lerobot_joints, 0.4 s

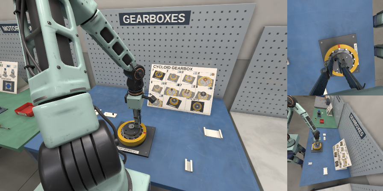R joints -46 33 -47 130 45 35 49, 389 35 101, 0 0 -100, -99 -11 0, 17. Torso joints 442. Base. Camera -72 -148 584, 80 25 -54, 28 -96 -3
{"j1.pos": -46.2, "j2.pos": 33.1, "j3.pos": -46.9, "j4.pos": 130.1, "j5.pos": 44.8, "j6.pos": 34.5, "j7.pos": 48.9, "grip.pos": 12, "t1.pos": 441.8, "forward.pos": 0.0, "left.pos": 0.0, "turn_left.pos": 0.0}

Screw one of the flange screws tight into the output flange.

{"j1.pos": -35.7, "j2.pos": 29.0, "j3.pos": -33.8, "j4.pos": 128.8, "j5.pos": 31.9, "j6.pos": 30.4, "j7.pos": 9.1, "grip.pos": 10, "t1.pos": 441.7, "forward.pos": 0.0, "left.pos": 0.0, "turn_left.pos": 0.0}
